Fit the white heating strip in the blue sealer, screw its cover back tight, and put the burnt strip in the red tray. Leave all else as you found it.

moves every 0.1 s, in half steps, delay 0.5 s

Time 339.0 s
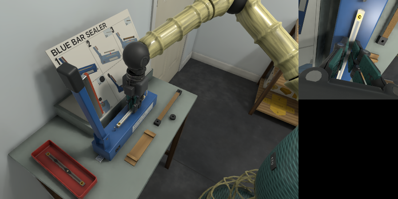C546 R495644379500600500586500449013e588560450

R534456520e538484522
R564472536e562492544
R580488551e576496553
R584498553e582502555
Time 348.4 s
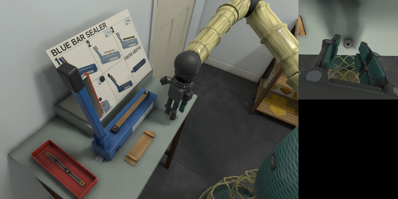C546 R537650381500600500573500569043e613571471

R500502500
R500516500
R500530500
R500534500
R500530500e494518504
R500526500
R500524500
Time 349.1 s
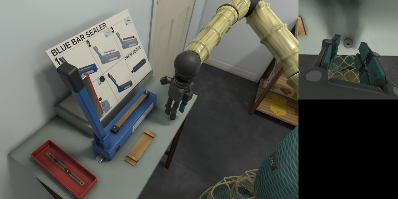C546 R537651380500600500573500569043e612571471

R500514498
R500504498
hold
hold
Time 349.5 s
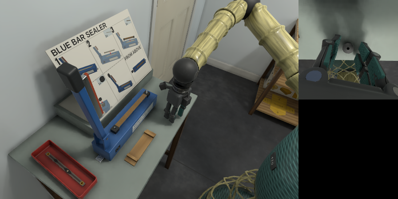C546 R537658381500600500573500569043e611573471

hold
R500500500500500500460
R500500500500500500460
R500500500500500500460
R500500498500500500470
hold
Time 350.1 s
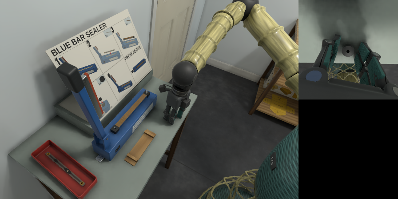C546 R537660381500600500573500569043e610575471

hold
R500494500500498500500
R500474500500494500500
R500450500500486500500e512484500
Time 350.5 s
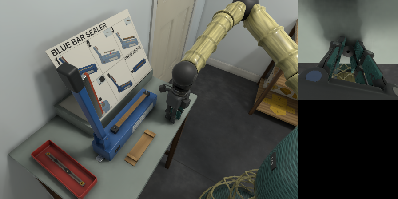C546 R537661381500600500573500569023e610575471

R500426500500472500500e516478500
R498412502500456500500e518474498
R488406506500444500500e514476496
R472414514500436500500e504486496
R446442530500430500500e490502496
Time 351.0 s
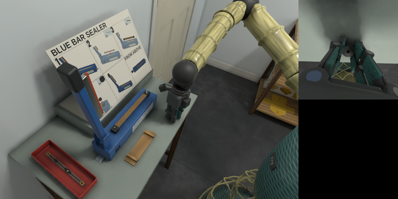C546 R537658381500600500571500570023e611574471

R426472543500426500500e478516496
R416492551502426500500e468524494
R414500551502430502500e466526494
R420506545502436502500e466526492
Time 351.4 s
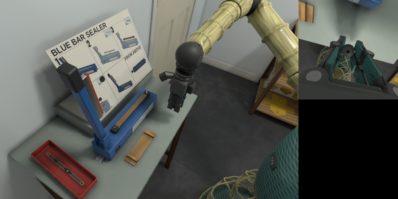C546 R536640381499600500546500589023e615569471

R434512537502446502500e470524492
R458520524500466502500
R482524510500486502500
R496518502
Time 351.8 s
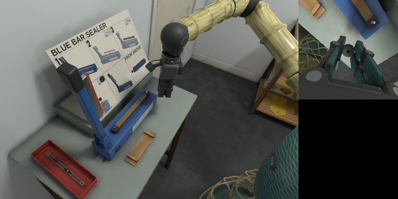C546 R522631390501600499492501600023e611571470

R498506498
hold
hold
R502504500
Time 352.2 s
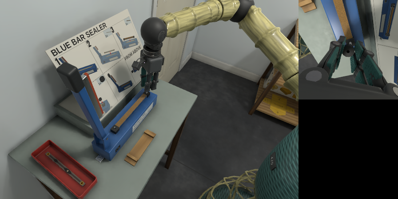C546 R508634399501600499455501589023e605576469

R502510500
R500512500
R498514500
R500516500
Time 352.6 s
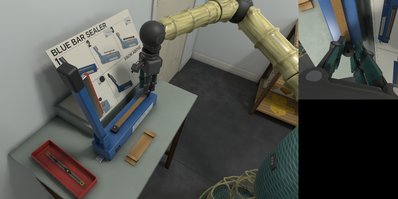C546 R507636399500600500453500588023e604577469

R500518500
R500512500
hold
hold
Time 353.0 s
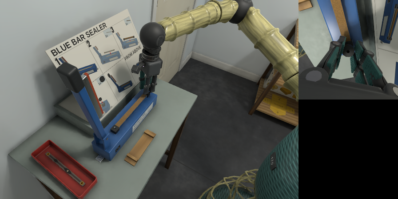C546 R507638399500600500453500588023e604578469

R500506500502544500500e500498500
R500506500500586500500
R500506500500600500500e502484496
R500506500500602498500
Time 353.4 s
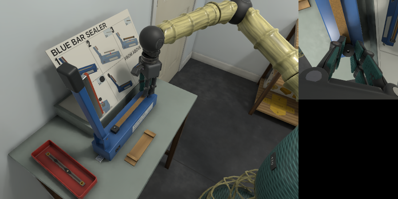C546 R507640399500600499453501588023e604579469

R500506500500604498500e502482494
R500506500500604498500
R500506500500600498500e500482494
R500506498500602498500
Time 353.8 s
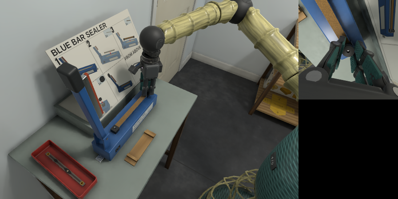C546 R507640399500600499483501599023e604577469

R500506498498602498500e500480492
R500506498498602498500e500484492
R500504498498602498500
R500504498498604498500e500478490
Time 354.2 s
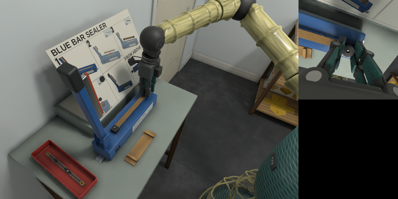C546 R507640399499600500557500582023e605573468

R500504498500602498500
R500504498500600498500e500478490
R500504500498602498500
R500504500498602500500e502474488
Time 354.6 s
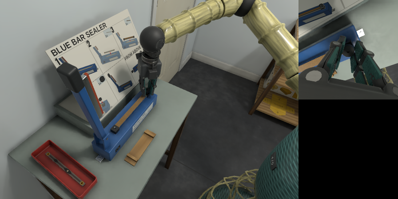C546 R507640399499600500598500519023e605568466

R500504500500604498500
R500504500498604498500e500472484
R500504500498606500500e502474486
R500504500498608498500
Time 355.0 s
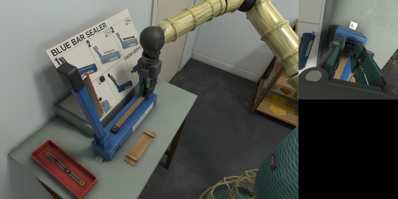C546 R507640399500600501583501444023e606562463

R500504500498608498500e500468478
R500504500498606498500
R500504502498606500500e500466476
R500506502500606500500e500466476
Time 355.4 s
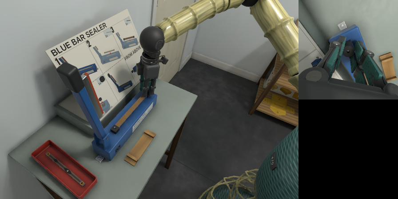C546 R507640399500600500520501402023e606555460

R500506502500608500500
R500506502498606500500e500460466
R500506502498606500500e498462466
R500506502500606500500e498460462
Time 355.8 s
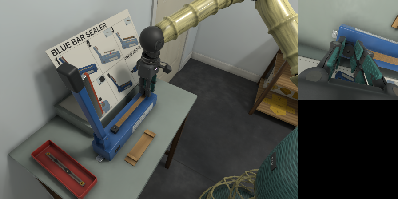C546 R507640399500600500442500419023e607547455

R500506502500606498500
R500506502500606498500e494454450
R500506502500598500500
R500506502500574500500e496468460
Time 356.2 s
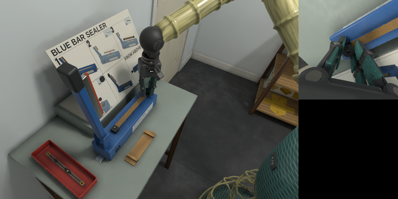C546 R507640399500600500401500486023e607538448

R500506502500554498500e490458436
R502506502500546498500e483432388
R500506502502544498500e477426360
R500506502502536498500e479448380
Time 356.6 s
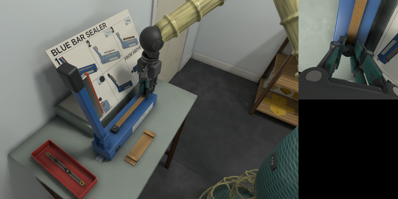C546 R507640399500600500422500563023e606528438

R500506504502518500500
hold
R500506502
hold
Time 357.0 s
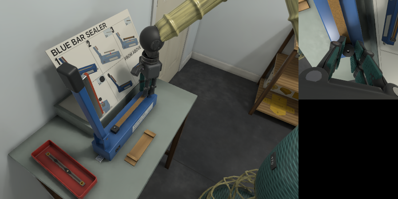C546 R507640399500600499459501591023e605517422

R500506504502500498512
hold
hold
hold
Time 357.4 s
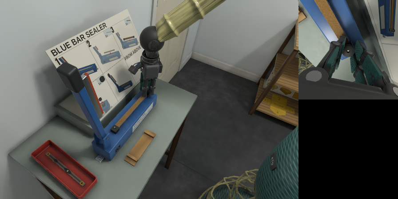C546 R507640399499600499475501597023e603510408

R500500498500480500500
R498500496500436500500
R500500498500404502500e511530572
R500500500500394500500e513538584
